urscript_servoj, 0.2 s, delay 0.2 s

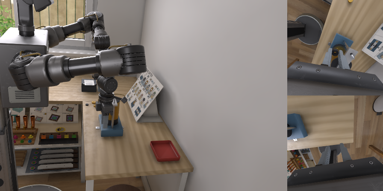R joints 108 25 -114 135 -67 0 16, 380 -180 962, 0 0 -100, 1 -100 0, 32. L joints 111 24 -112 126 -69 8 107, 425 167 993, 0 0 -100, 99 12 0, 21. Torso joints 755. Base. Camera 161 -1164 1556, 35 85 -39, 94 -32 13
servoj([1.8886, 0.4333, -1.9968, 2.3610, -1.1678, 0.0064, 0.2876]) # right
rq_move(181) # right
servoj([1.9436, 0.4170, -1.9543, 2.1981, -1.1961, 0.1453, 1.8621]) # left
rq_move(206) # left
set_torso([0.755])
set_base([0.000, 0.000, 0.0000])

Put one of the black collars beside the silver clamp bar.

servoj([1.8895, 0.4348, -1.9964, 2.3616, -1.1675, 0.0072, 0.2870]) # right
servoj([1.9788, 0.1817, -1.8929, 1.9575, -1.1932, 0.2790, 1.8678]) # left
rq_move(231) # left
set_base([0.000, 0.000, -0.0001])
